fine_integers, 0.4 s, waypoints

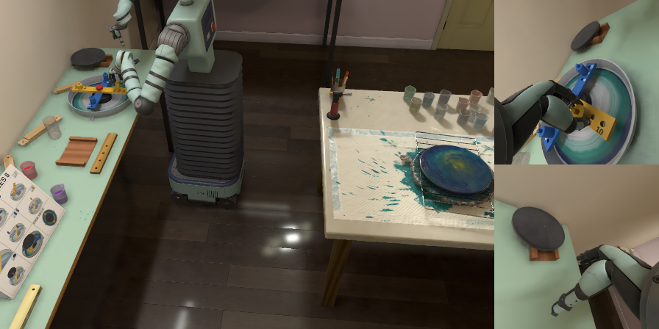R 474 -139 165, 0 1 -100, 71 -70 0, 81, tips 13 -10 103, 18 89 104, 3 90 105. L 381 168 102, 1 0 -100, -94 34 -1, 19, tips 13 -23 104, 18 -55 105, 3 -55 105. Base. Camera -535 1916 1376, 10 -70 -71, -99 -14 0
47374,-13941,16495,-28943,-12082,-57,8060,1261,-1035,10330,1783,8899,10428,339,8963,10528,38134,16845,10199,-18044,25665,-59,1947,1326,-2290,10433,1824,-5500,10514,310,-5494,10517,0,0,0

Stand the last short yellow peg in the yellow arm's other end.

47403,-14020,16463,-28941,-12080,-50,8060,1258,-1031,10331,1785,8896,10429,337,8961,10529,38096,16787,9518,-18061,25709,32,480,1488,-3915,9928,1760,-4496,10210,346,-4811,10236,2,15,2
